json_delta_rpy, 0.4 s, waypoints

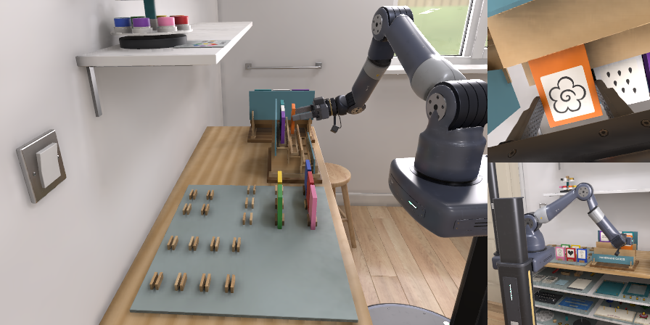R 345 -537 178, 97 -14 -21, 14 99 0, 73. Base. Camera 595 812 581, -3 -91 -40, -100 5 -2

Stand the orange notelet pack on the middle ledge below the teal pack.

{"arm": {"position": {"x": 0.8, "y": 1.1, "z": -2.3}, "rotation": {"roll": 0.0, "pitch": 0.1, "yaw": -0.1}, "grip": 0.63}, "base": {"forward": -0.1, "left": 0.0, "turn_left": 0.0}}
